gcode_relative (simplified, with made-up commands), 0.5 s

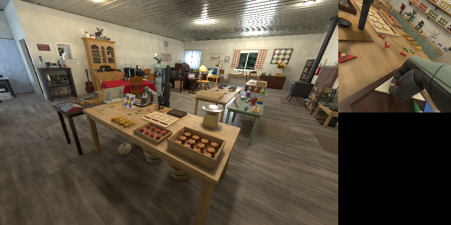R 435 28 45, 1 -1 -100, 89 46 0, 0, tips 19 43 148, 22 70 150, 8 53 80, -13 50 72. Base. Camera 1933 1595 756, -76 -53 -38, -59 81 3

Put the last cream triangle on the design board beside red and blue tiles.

G91 G1 X2.4 Y1.0 Z-0.6
M100 (thumb) 0.0 -2.8 0.8
M100 (index) -0.6 3.6 1.5
